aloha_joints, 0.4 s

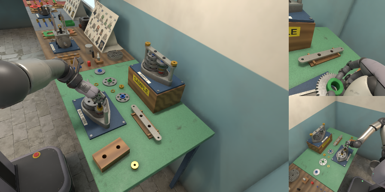R joints 141 45 40 135 66 78 -22, 460 -159 136, 39 20 -90, 43 -90 -2, 12, tips 15 23 91, 16 58 92, 5 38 53, -9 36 47. Torso joints 661. Base. Camera 301 -685 636, 46 59 -67, 84 -54 10
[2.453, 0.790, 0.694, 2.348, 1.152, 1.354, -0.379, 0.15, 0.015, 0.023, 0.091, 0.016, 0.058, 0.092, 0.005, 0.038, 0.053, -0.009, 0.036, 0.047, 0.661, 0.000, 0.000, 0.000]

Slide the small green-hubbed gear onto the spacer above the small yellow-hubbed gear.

[2.347, 0.754, 0.648, 2.345, 1.032, 1.327, -0.273, 0.00, 0.017, 0.039, 0.084, 0.017, 0.042, 0.085, 0.005, 0.038, 0.053, -0.009, 0.035, 0.048, 0.661, 0.000, 0.000, 0.000]
